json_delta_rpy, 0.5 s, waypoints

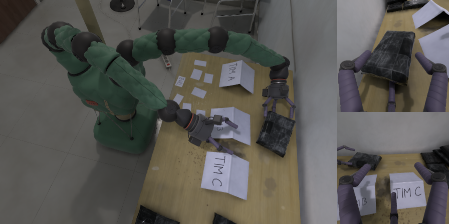R 325 665 182, 10 94 -34, 85 10 53, 102. L 107 886 55, 90 15 -42, 27 -93 24, 102. Camera 587 512 825, -45 -12 -89, -25 97 0

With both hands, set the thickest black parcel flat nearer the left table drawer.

{"right": {"position": {"x": -0.1, "y": 0.2, "z": 0.0}}, "left": {"position": {"x": -39.6, "y": 16.1, "z": 35.0}, "rotation": {"roll": -11.5, "pitch": 6.0, "yaw": 7.2}}}
